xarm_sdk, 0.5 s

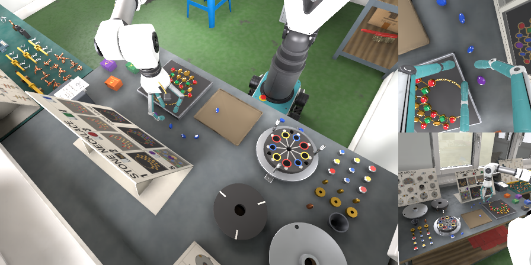R 622 -287 52, -1 0 -100, 54 -84 0, 44, tips 0 -28 200, 25 14 200, -25 14 199. Base. Camera 898 60 668, -37 -29 -88, -51 86 -7
arm.set_servo_cartesian([621.8, -286.9, 52.5, -179.7, 0.4, 32.4])
arm.set_gripper_position(215)
arm.move_thumb(0.0, -28.5, 199.7)
arm.move_index(24.7, 14.3, 199.7)
arm.move_middle(-24.7, 14.3, 199.4)
base.move(0.0, 0.0, 0.0)

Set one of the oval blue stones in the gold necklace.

arm.set_servo_cartesian([652.0, -260.7, 31.5, -180.0, 0.1, 25.1])
arm.set_gripper_position(217)
arm.move_thumb(0.0, -27.7, 199.7)
arm.move_index(25.0, 14.1, 199.7)
arm.move_middle(-24.4, 14.1, 199.3)
base.move(-0.1, -0.2, 0.0)
